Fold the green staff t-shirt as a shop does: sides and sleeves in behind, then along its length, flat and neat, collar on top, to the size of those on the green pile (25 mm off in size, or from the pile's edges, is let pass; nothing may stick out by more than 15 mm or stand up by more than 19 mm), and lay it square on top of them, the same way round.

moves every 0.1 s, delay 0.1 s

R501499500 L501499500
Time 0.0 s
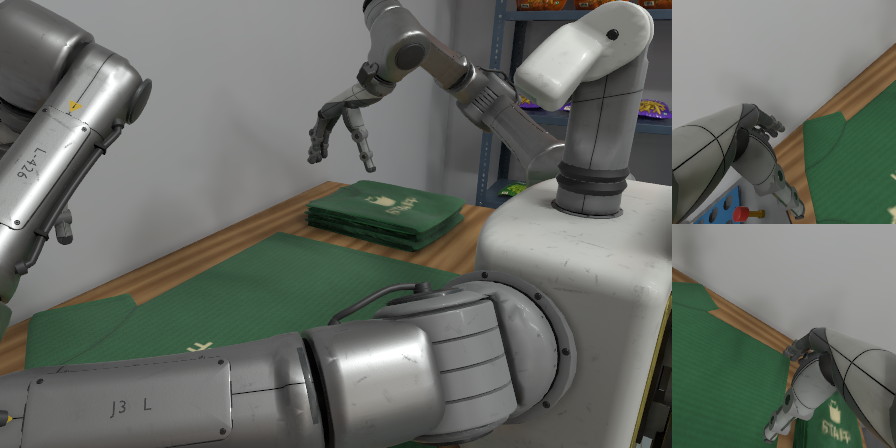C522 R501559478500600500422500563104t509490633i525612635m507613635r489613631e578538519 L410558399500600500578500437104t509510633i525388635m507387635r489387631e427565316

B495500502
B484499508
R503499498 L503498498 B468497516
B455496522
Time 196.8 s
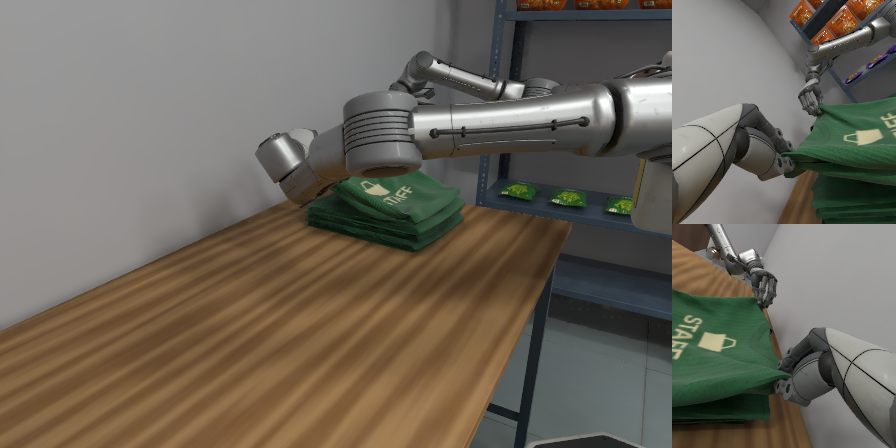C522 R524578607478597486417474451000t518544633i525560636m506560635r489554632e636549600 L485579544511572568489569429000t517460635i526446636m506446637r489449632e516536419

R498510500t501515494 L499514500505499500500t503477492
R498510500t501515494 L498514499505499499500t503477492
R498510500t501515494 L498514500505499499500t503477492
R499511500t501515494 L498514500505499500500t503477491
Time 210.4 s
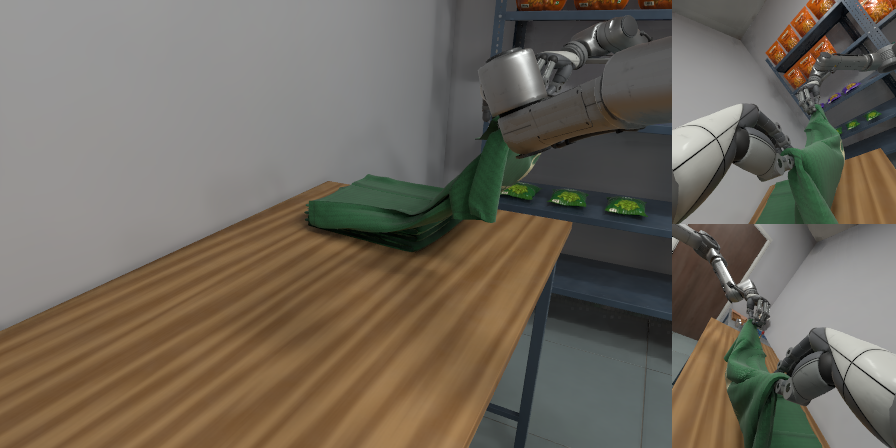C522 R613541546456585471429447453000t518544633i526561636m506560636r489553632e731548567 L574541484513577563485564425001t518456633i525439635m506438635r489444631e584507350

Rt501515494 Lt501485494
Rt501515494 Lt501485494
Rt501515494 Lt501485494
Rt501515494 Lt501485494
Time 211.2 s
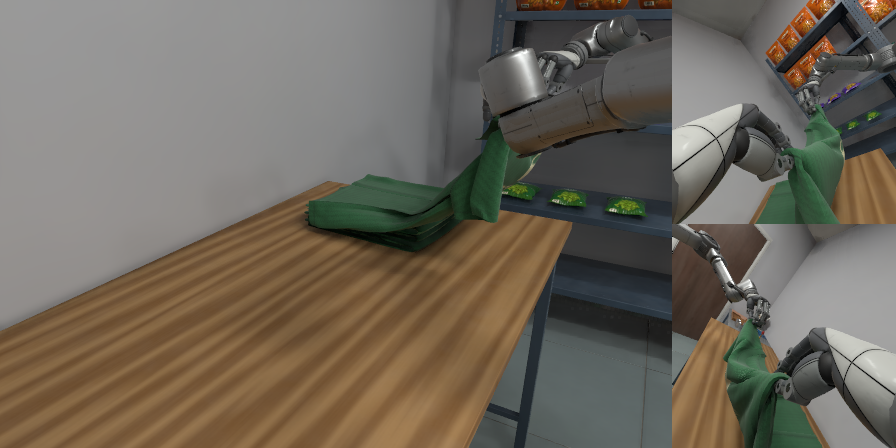C522 R613541546456585471429447453000t518544633i526561636m506560636r489553632e731548567 L574541483513577563485564425001t518456633i525439635m506438635r489444631e584507350

Rt501515494 Lt501485494
R501500499t501515494 L501500499500500501500t501485494
R501501499501500502500t501515494 L501501499501500502500t501485494
R502503499502500503500t501515494 L501503499502500502500t501485494
R502504499502500504500t501515494 L502504499502500503500t501485494
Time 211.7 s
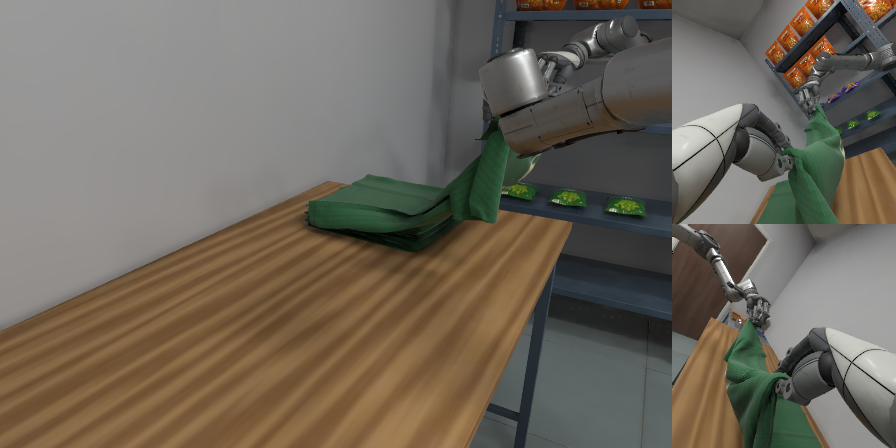C522 R613542546455585471430447453000t518544633i526561636m506560636r489553632e731548567 L574541483512576563484564425001t518456633i525439635m506438635r489444631e584508350

R502505499502500504500t501515494 L502505499503500504500t501485494
R502506499503500505500t501515494 L502506498503500505500t501485494
R502506499503500505500t501515494 L502507498503501505500t501485494
R502506498503499505500t501515494 L502507498503501505500t501485494
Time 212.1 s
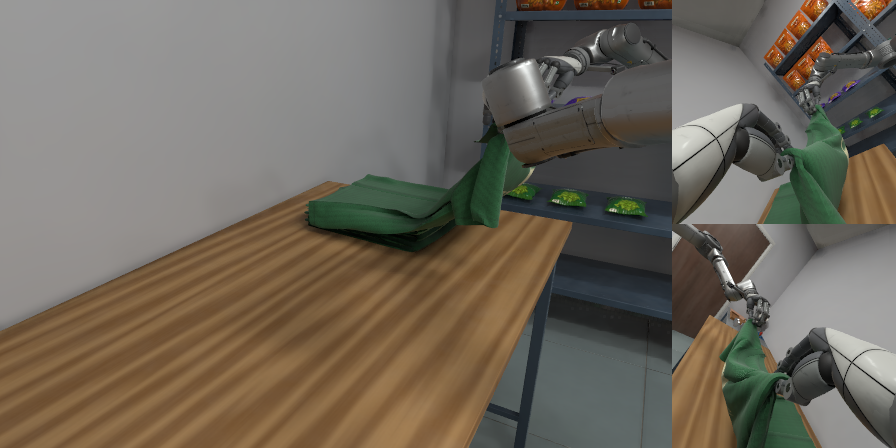C522 R614544547450583474433444451000t518544633i526561636m506560636r489553632e733551566 L574544483508575566480566428001t518456633i525439635m506438635r489444631e583513348

R502507498503499505500t501515494 L502507499503500505500t501485494
R502507499503500505500t501515494 L502507499503500505500t501485494
R503507499502500505500t501515494 L503507499503500505500t501485494
R503506499503500505500t501515494 L503507498503500505500t501485494
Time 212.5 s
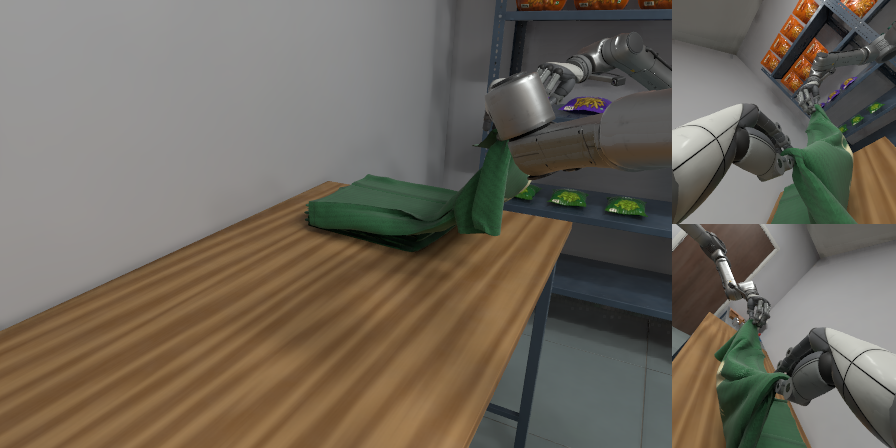C522 R614547546445580477437442448000t518544633i526561636m506560636r489553632e736555565 L574547483503572569475567431001t518456633i525439635m506438635r489444631e583519347

R502507498503500505500t501515494 L503507498503500505500t501485494
R502507498503500505500t501515494 L502507498503500505500t501485494
R502508498502500505500t501515494 L502508499503500505500t501485494
R502507499503500505500t501515494 L503507499503500505500t501485494
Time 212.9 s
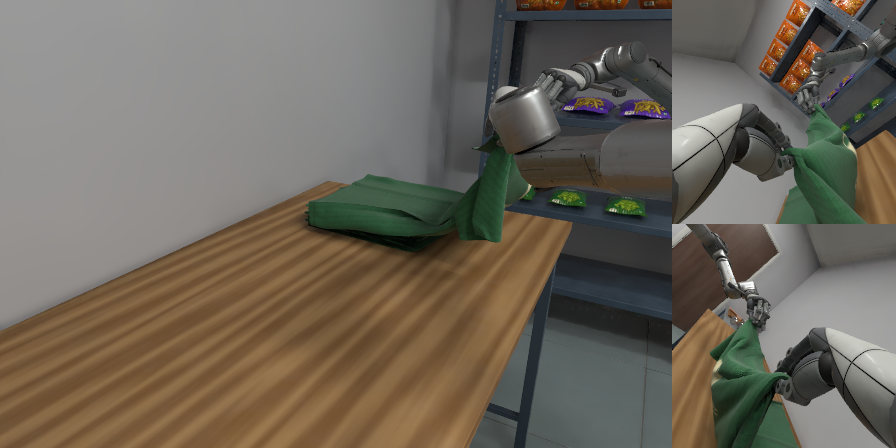C522 R614550546439577480442440446000t518544633i526561636m506560636r489554632e738560564 L575550483498569572470568433001t518456633i525439635m506438635r489444631e583526345

R503507499503500505500t501515494 L503507498503500505500t501485494
R503506499503500505500t501515494 L503507498503500505500t501485494
R503507498503500505500t501515494 L503507498503500504500t501485494
R502507498503500505500t501515494 L503507498503500504500t501485494
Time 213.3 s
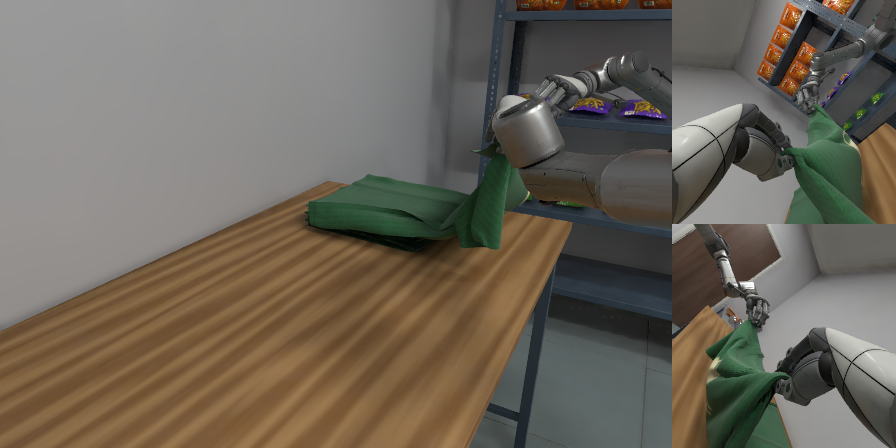C522 R615553546434573483446438443000t518544633i526561636m506560636r489554632e741564563 L575553483493566575465568436001t518456633i525439635m506438635r489444631e583533344

R502508499503500505500t501515494 L502508498503500505500t501485494
R502507499503500504500t501515494 L502507498504500505500t501485494
R503507498503500504500t501515494 L503507498504500505500t501485494i498510496
R503507498503501505500t501515494 L503507498503500504500t501485494
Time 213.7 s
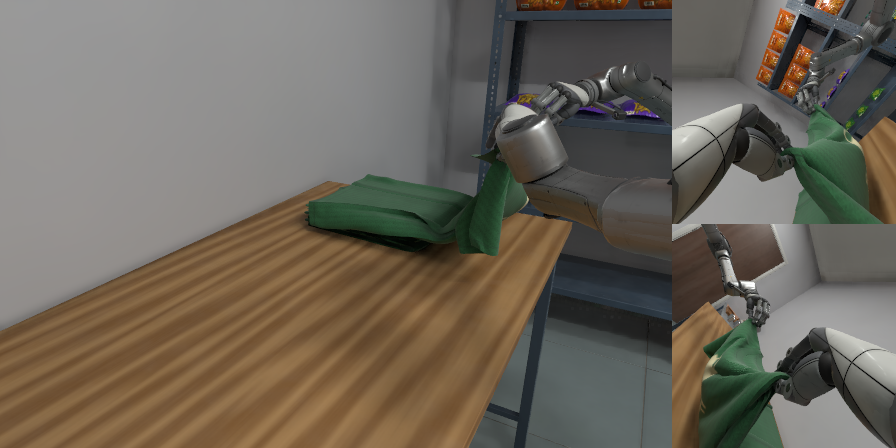C522 R615557546429569487450437441000t518544633i526561636m506560636r489554632e743568561 L576557482489562578460569439001t518456633i525439635m506438635r489444631e584540343

R503508498503501505500t501515494 L503507498503500504500t501485494
R503507498503500505500t501515494 L503507498503500505500t501485494i498510497
R503507498503500504500t501515494 L503508498504500505500t501485494
R503507498503500504500t501515494 L504508498504500504500t501485494
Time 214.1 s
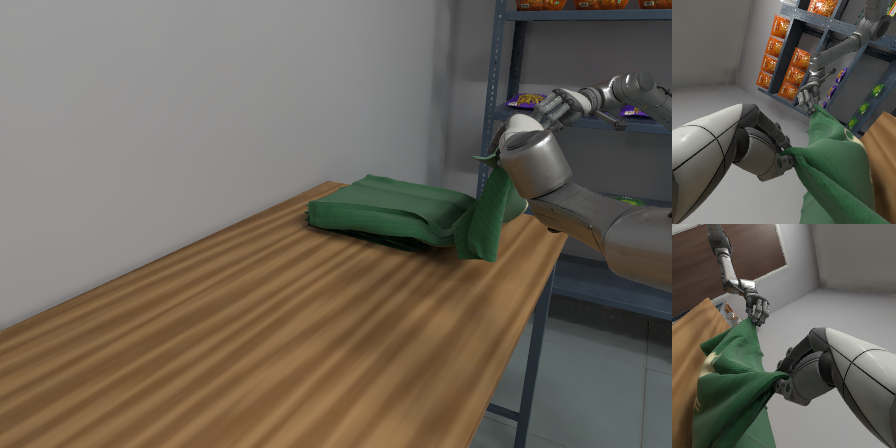C522 R616560546424564490454436438000t518544633i526561636m506560636r489554632e745573559 L576560482485558580456569442001t518456633i525439635m506438636r489444631e586548342

R504507498504500505500t501515494 L504508497503499505500t501485494i499510496m500507497
R504507497504500506500t501515494 L505507497503499505500t501485494r500501500
R505507497504500505500t501515494 L505506497503500506500t501484494
R505507497504500505500t501515494e505509495 L505506497503500506500t501484494
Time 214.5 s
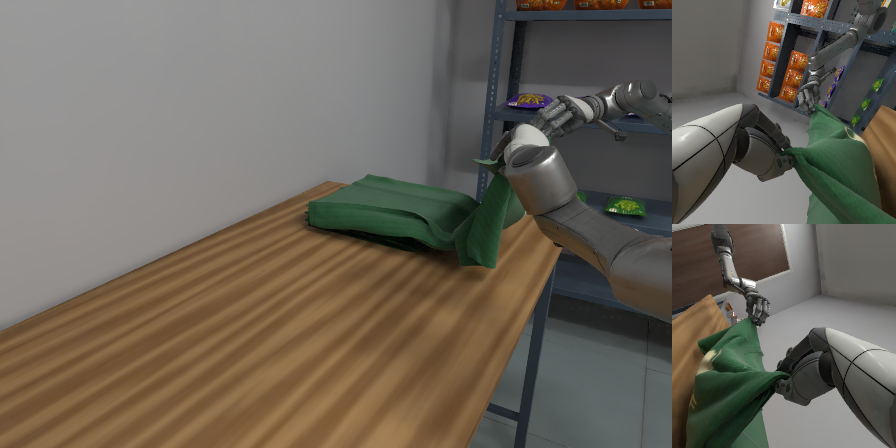C522 R617563545420559494458437435000t518544633i526561636m506560636r489554632e748577557 L578563481480552583452568445001t518456633i525439635m507438635r489444631e588556341

R506506497503500506500t501515494e506510494 L505506496504500506500t501484494
R506507496503500506500t501515494 L506507496504500505500t501485494
R507507496504500505500t501515494 L506507495503500505500t501485494
R507507495504500505500t501515494 L506507495503500506500t501485494
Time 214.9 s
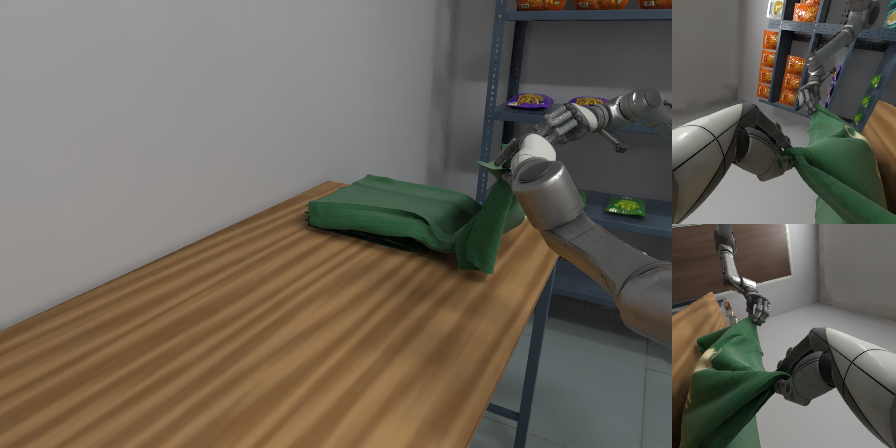C522 R618566544415553496463437432000t518544633i526561636m506560636r489554632e751582555 L579566480476547585446567449001t518456633i525439635m507438635r489445631e591563339

R507507495503499506500t501515494 L507507495503500506500t501485494
R507507496503499506500t501515494 L507508495504500506500t501485494
R508508496503500505500t501515494 L508508495504500505500t501485494
R508509495503500505500t501515494 L508508495503500505500t501485494
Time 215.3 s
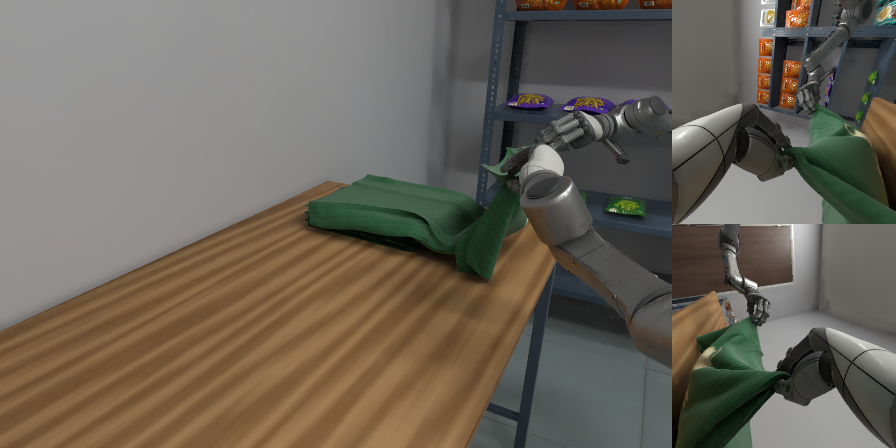C522 R621569543411546498469438428000t518544633i526561636m506560636r489554632e754587551 L582569478472540587441564451001t518456633i525439635m507438635r489445631e594570338

R509509494503500506500t501515494 L508508494503500505500t501485494
R509509495502500505500t501515494 L508509494503501505500t501485494
R509509495502500505500t501515494 L508510494503501505500t501485494
R508510495502500504500t501515494 L508511494503500504500t501485494
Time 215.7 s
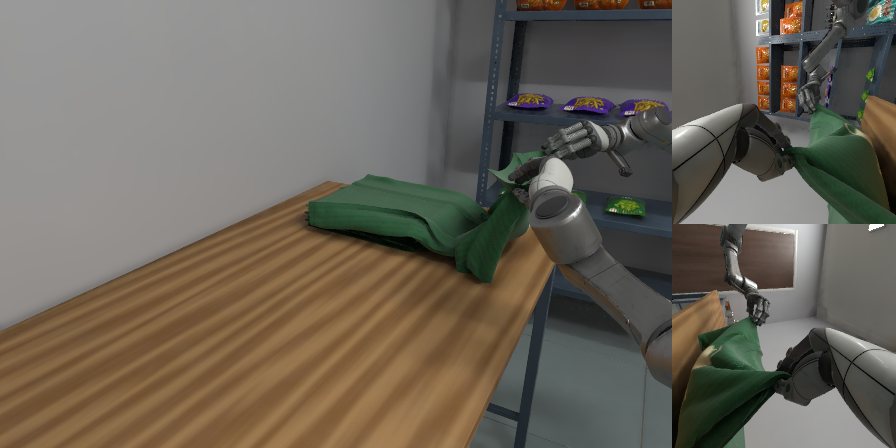C522 R624573541408539500473438426000t518544633i526561636m506560636r489554632e757593545 L585573476470534589436562455001t518456633i525439635m507438636r489445631e599576336

R509512494502500504500t501515494 L509512494503500504500t501485494
R510512494502499504500t501515494 L510512493502500504500t501485494
R512515493502499503500t501515494 L511514492502500503500t501485494
R513516493502500503500t501515494 L512516491502500503500t501485494
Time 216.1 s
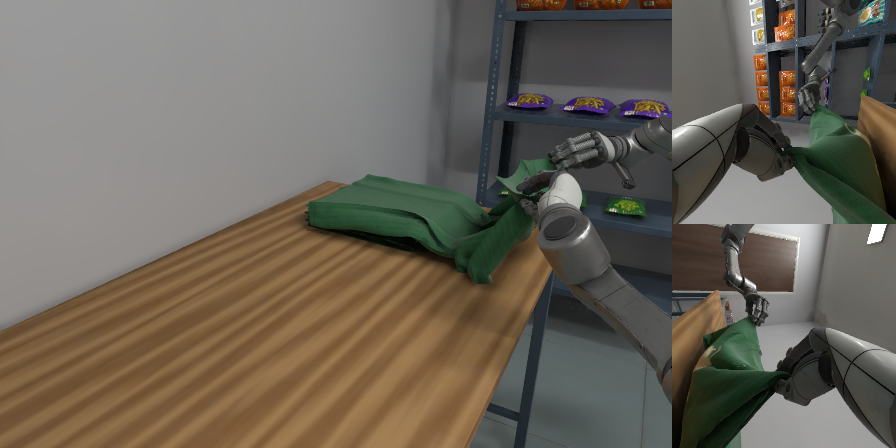C522 R628577539406534501477439424000t518544633i526561636m506560636r489554632e760600539 L588577474468529590432559457001t518456633i525439635m507438636r489445631e604583334

R513516492502500503500t501515494 L512516491502500503500t501485494
R513514493t501515494 L511514491t501485494
R510511495501500501500t501515494 L509511493501500501500t501485494
R507508496t501515494 L507508495501500501500t501485494
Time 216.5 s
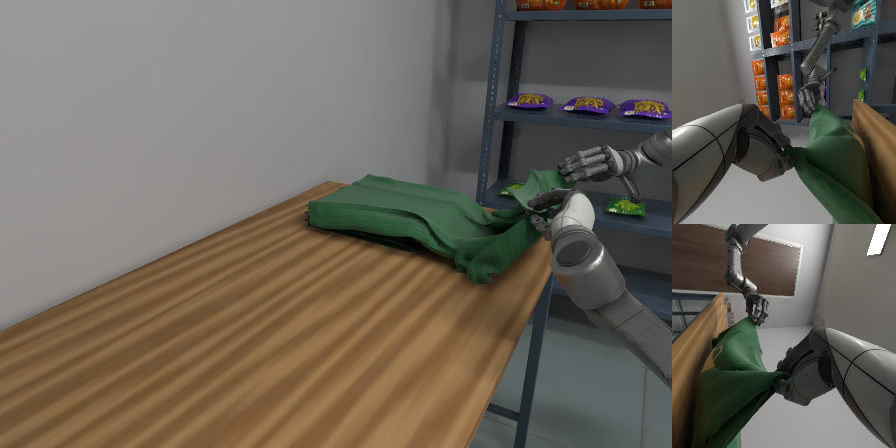C522 R633584536405530502480440423000t518544633i526561636m506560636r489554632e765605532 L592584470467526591430558458001t518456633i525439635m507438636r489445631e610588331

R504504498t501515494 L504504497t501485494
R502501499t501515494e501499501 Lt501485494
Rt501515494e500498502 Lt501485494
Rt501515494 Lt501485494
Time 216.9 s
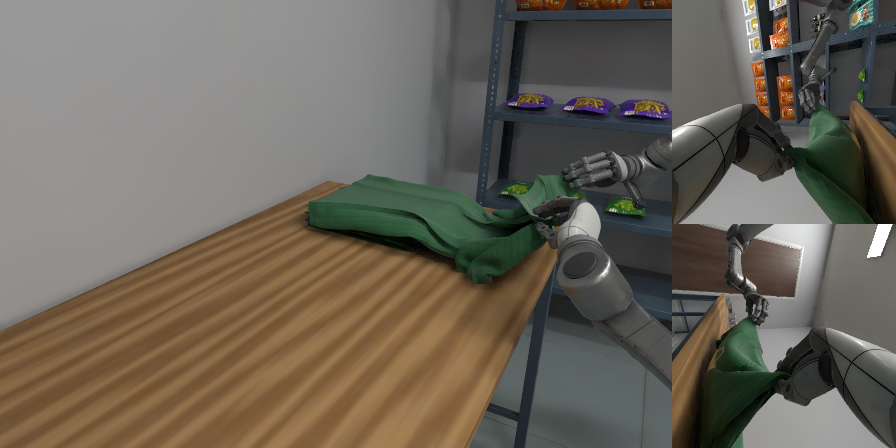C522 R635586535404530502480440422000t518544633i526561636m506560636r489554632e767606530 L594586469467524591430558459001t518456633i525439635m507438636r489445631e612590330

Rt501515494 Lt501485494
Rt501515494 Lt501485494
Rt501515494 Lt501485494
R500499499500500501500t501515494 Lt501485494
Rt501515494 Lt501485494
Rt501515494 Lt501485494
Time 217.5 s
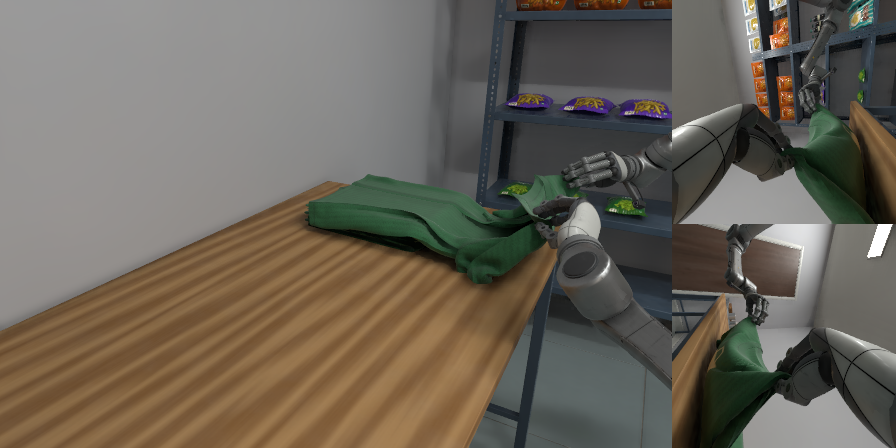C522 R634586535404529502480440422000t518544633i526561636m506560636r489554632e767606530 L594586469467525591430558459001t518456633i525439635m507438636r489445631e612590330

Rt501515494 Lt501485494
Rt501515494 Lt501485494
Rt501515494 Lt501485494
R501500499t501515494 L501500499500500501500t501485494
R503502499501500501500t501515494 L502502498t501485494
R504504498502500502500t501515494 L504504497501500502500t501485494
R506506497502500503500t501515494 L505506496502500503500t501485494
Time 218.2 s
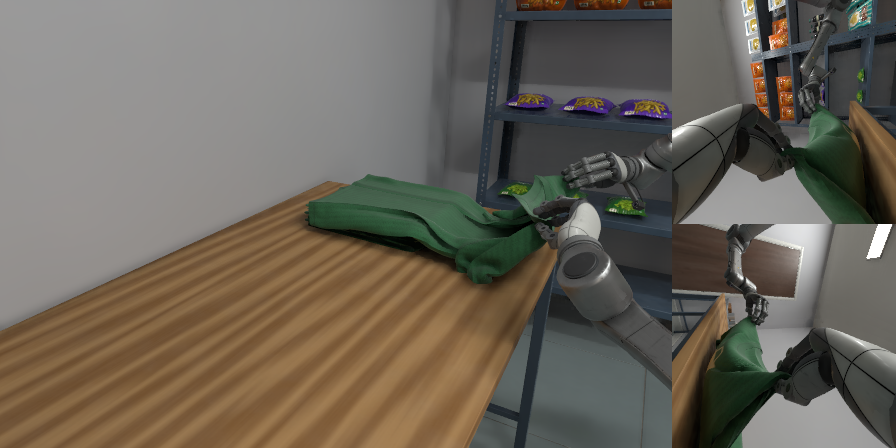C522 R635587535404528502480441422000t518544633i526561636m506560636r489554632e767607529 L594587469467524591429557459001t518456633i525439635m507438636r489445631e613590329

R507508497503500504500t501515494 L506508495503500505500t501485494
R508510497503500505500t501515494 L507510495503500505500t501485494
R509512496503500506500t501515494 L508512494504500506500t501485494
R509512496503500506500t501515494 L508512494504500506500t501485494
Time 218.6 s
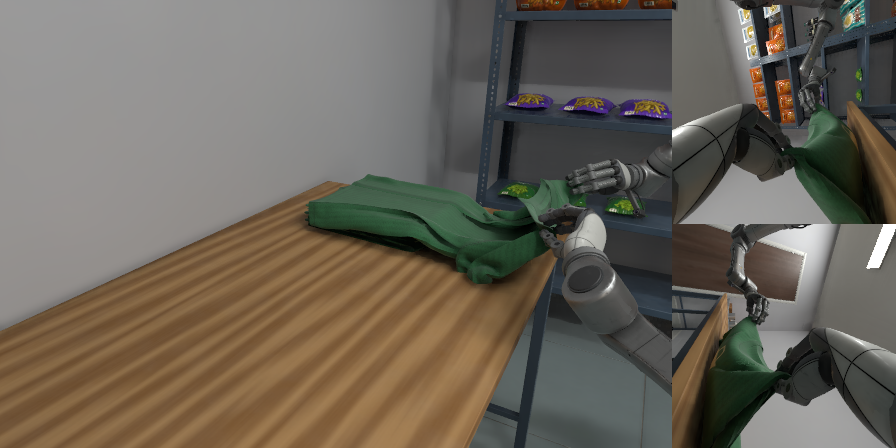C522 R637590534403523503484443420000t518544633i526561636m506560636r489554632e768610524 L596590467465519592426554461001t518456633i525439635m507438636r489445631e617594328

R509512496504500506500t501515494 L508512494504500506500t501485494
R508512496504500506500t501515494 L507512495503500506500t501485494
R508513496504500506500t501515494 L507514494503500506500t501485494
R508514496504499506500t501515494 L507513494504501506500t501485494
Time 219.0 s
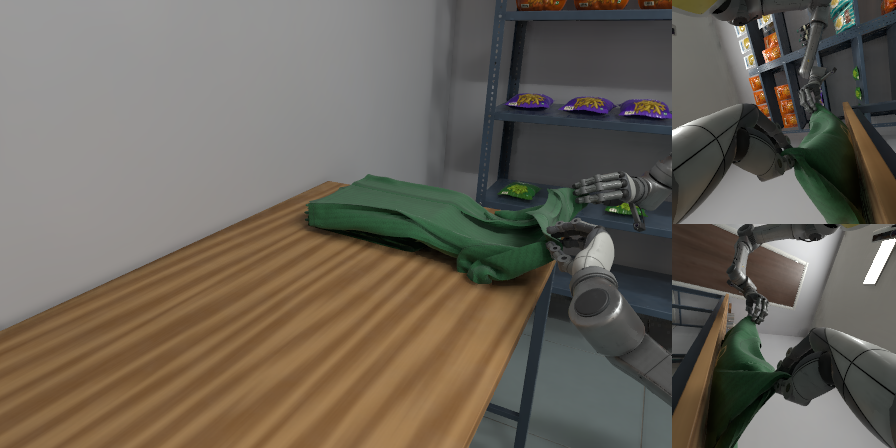C522 R641595533401514505488446417000t518544633i526561636m506560636r489554632e769615515 L599595465464511593421550463001t518456633i525439635m507438636r489445631e623599328

R508513497503499506500t501515494 L507513495504501506500t501485494
R507512497503500505500t501515494e500505489 L506512496503500505500t501485494
R506510497503500504500t501515494 L506510496502500504500t501485494
R505507498502500503500t501515494 L504507497502500503500t501485494
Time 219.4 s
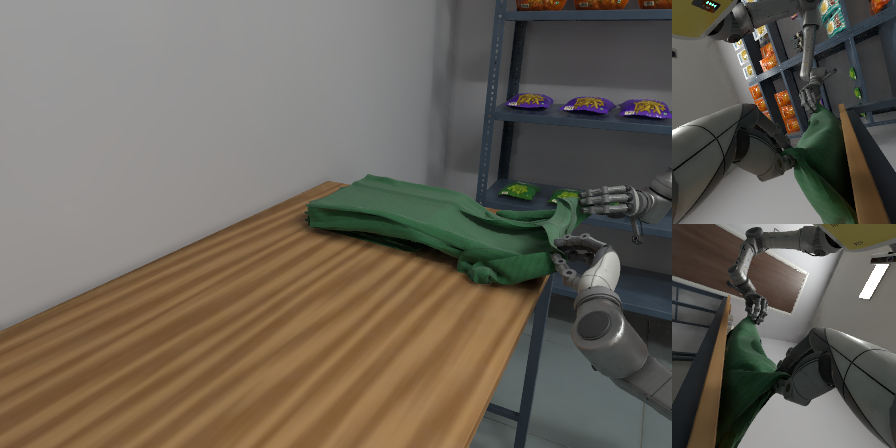C522 R643601531400505505493449414000t518544633i526561636m506560636r489554632e768619509 L602601463464503593417545466001t518456633i525439635m507438636r489445631e628603327

R503504499501500502500t501515494 L503504498501500502500t501485494
Rt501515494 Lt501485494
Rt501515494 Lt501485494
Rt501515494 Lt501485494
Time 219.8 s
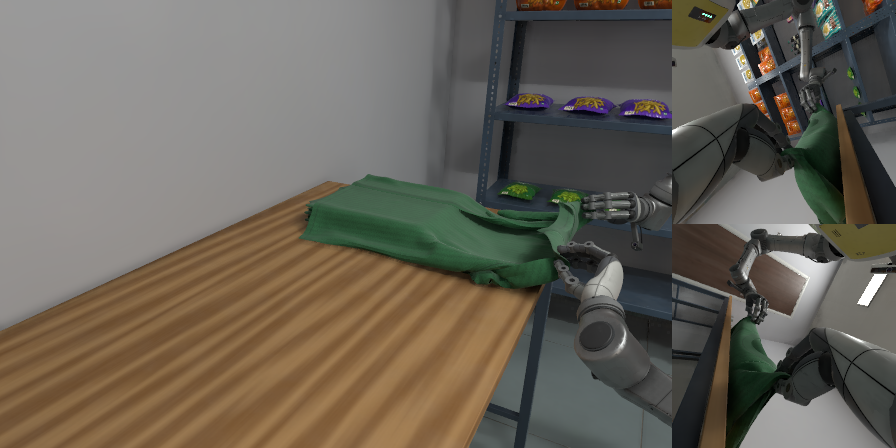C522 R645603531400502505495451413000t518544633i526561636m506560636r489554632e768620506 L603603462463500593416543467001t518456633i525439635m507438636r489445631e630604327

Rt501515494 Lt501485494
Rt501515494 Lt501485494
Rt501515494 Lt501485494
Rt501515494 Lt501485494
Rt501515494 Lt501485494
Rt501515494 Lt501485494
Rt501515494 Lt501485494
Rt501515494 Lt501485494
Rt501515494 Lt501485494
Rt501515494 Lt501485494
Rt501515494 Lt501485494
R502500500t501515494 L501500499501500501500t501485494
R502501500501500501500t501515494 L501501498t501485494
R503503500501500502500t501515494 L500502497501500502500t501485494
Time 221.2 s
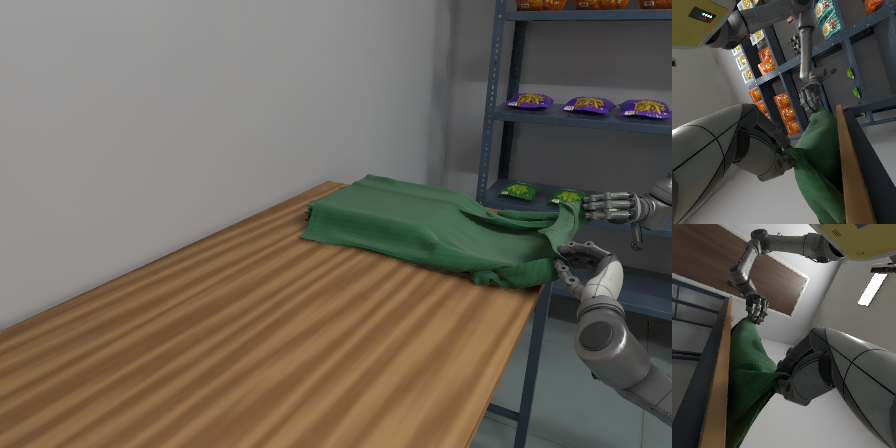C522 R645603531400502505495451413000t518544633i526561636m506560636r489554632e768620507 L603603462464500593416543467001t518456633i525439635m507438636r489445631e630604327

R503504501501500502500t501515494 L500503496501500502500t501485494
R504505501501500502500t501515494 L500504495501500502500t501485494
R504505501502500503500t501515494 L501505495502500503500t501485494
R505505501502500503500t501515494 L501505495502500503500t501485494
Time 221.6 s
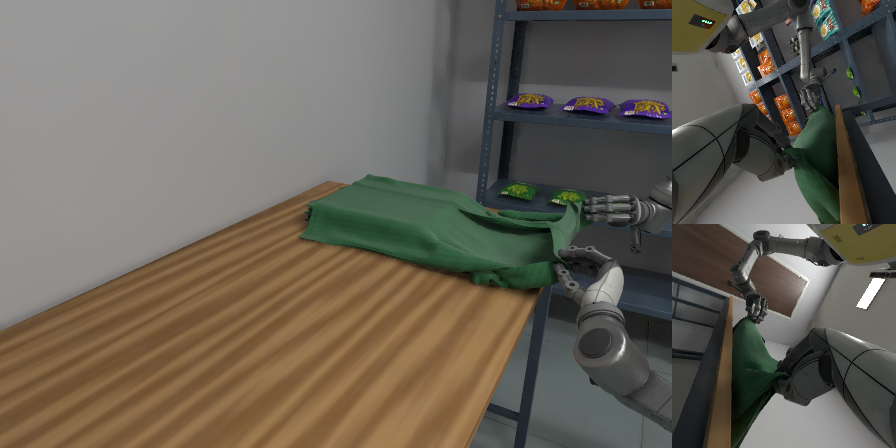C522 R646605532400499505496452412000t518544633i526561636m506560636r489554632e768620505 L603604461464498593415541468001t518456633i525439635m507438636r489445631e631604327

R505505502502500503500t501515494 L500506495502500503500t501485494
R504505502502500503500t501515494 L500505495501500503500t501485494
R503504501t501515494i497488495 L500504495501500503500t501485494
R503503501501500501500t501515494 L500503496501500502500t501485494
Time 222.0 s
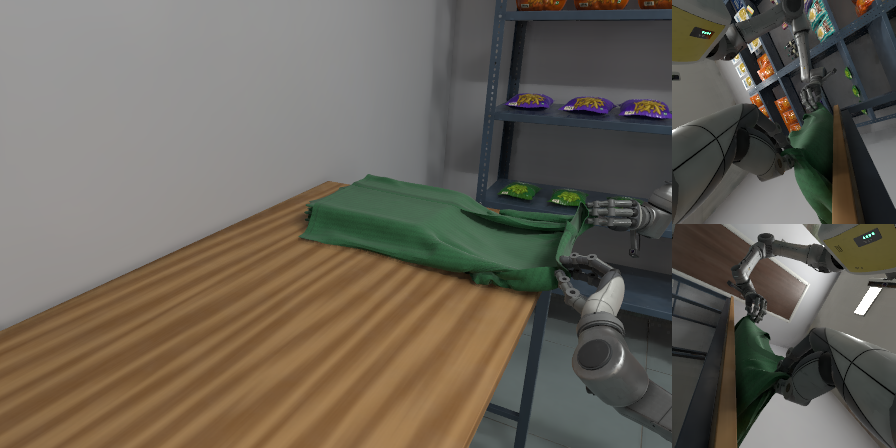C522 R647607532400495505498454411000t518544633i526561636m507560636r489554632e767621503 L603607459464494593413538469001t518456633i525439635m507438636r489445631e633605327

R503502501501500501500t501515494 L501502497t501485494
Rt501515494 Lt501485494
Rt501515494 L501500499t501485494
Rt501515494 Lt501485494
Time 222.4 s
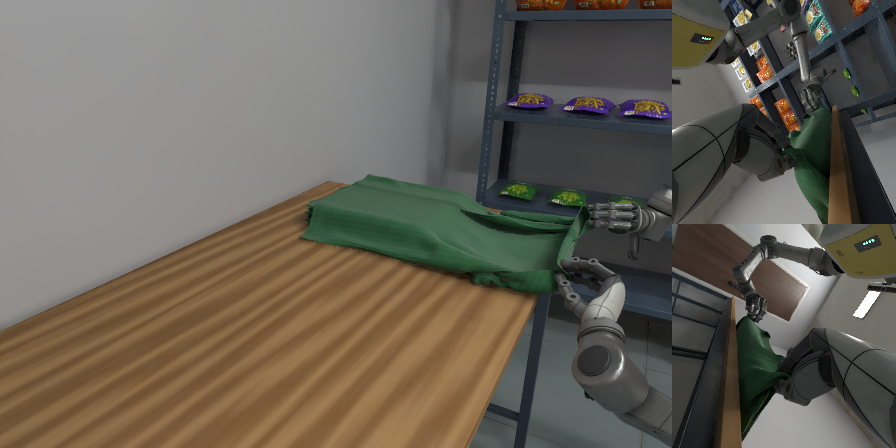C522 R648608533400493505499455411000t518544633i525561636m507560636r489554632e767622503 L603608458464492593412537469001t518456633i525439635m507438636r489445631e634606327

Rt501515494 Lt501485494
Rt501515494 Lt501485494
Rt501515494 Lt501485494
Rt501515494 Lt501485494
Rt501514495 Lt501485494
Rt500509497i499492497m500496498r500502500 Lt500491497i499507498m499505498r500498500
R502499499t499499500i500498499m500500499r500507500 L501499498t499501500i499501499m499501499r500494500
R503499499t499494501i500502499m500503499r500508500 L501499497t499506501i500498500m500499500r500492500
R504499500r500507500 L502499497t499506501
R504499500t499493501i500505500m500504500r500506500 L502499497t499507501i500496501m500497500r500495500
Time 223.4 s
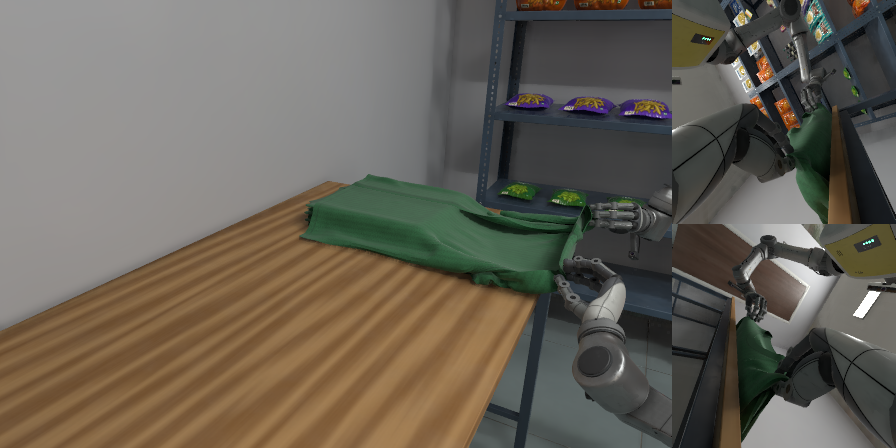C522 R648608533400493505499455411005t517540634i525561635m507562635r489561632e767622503 L603608457464492593412537469005t517459634i525438635m506438635r489438631e634606326

R504500500t499496500i500503500 L502499497t499503500i500498500m500498500r500498500
R504500499t499496500i500504500m500504500r500505500 L502500496t499504500i500496500m500496500r500496500
R506499499t500499500i500502500m500502500r500502500 L503500494t500501500i500499500m500499500r500499500
R509499499t499497500i500504500m500504500r500504500 L504500492t499504500i500496500m500496500r500496500
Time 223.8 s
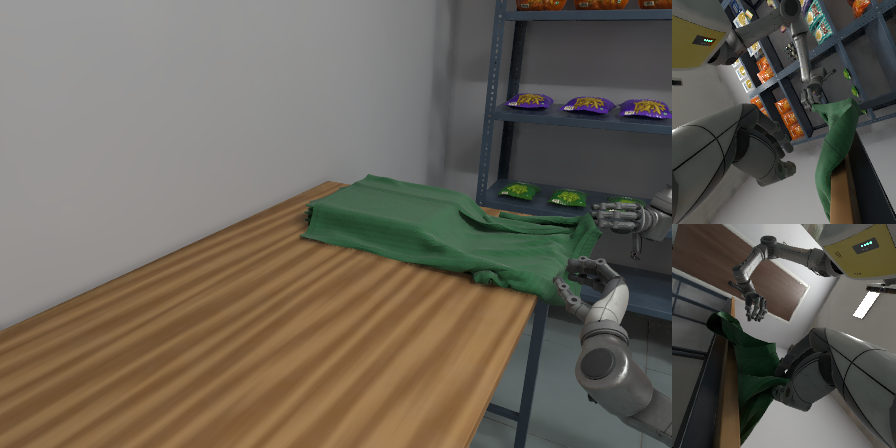C522 R650608533400493505499455411015t516535634i525566635m507566635r489567632e768621502 L603608456464492593412537469015t516465634i525434635m507434636r489434631e635605325

R511500499m500502500 L504500490t500501500i500499500m500499500r500498500
R513501499t499496500i500504500m500504500r500505500 L505500488t499504500i500496500m500495500r500495500
R514500499t500498500i500502500m500502500r500502500 L506500487t500501500i500499500m500499500r500499500
R516500499t499496500i500504500m500504500r500504500e512497498 L506501485t499504500i500496500m500496500r500496500e506495488
